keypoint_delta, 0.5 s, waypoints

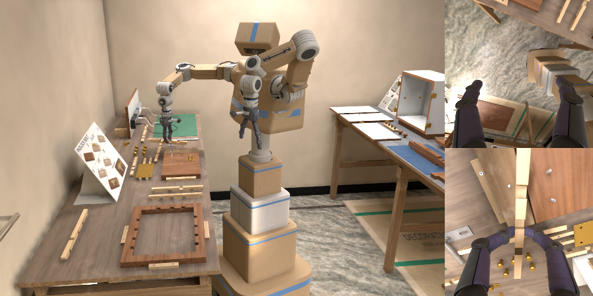R -323 754 2151, 0 100 -1, -27 -1 -96, 9, tips 0 -12 145, 0 13 146. L 108 539 1528, 0 100 0, -44 0 90, 126, tips 0 75 146, 0 -74 147. Base. Camera 849, 0 35 94, 100 1 0

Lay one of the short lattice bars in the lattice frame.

R502499497496500494501500511t500528483i500456469 L502501498499499500499500500 B566557641
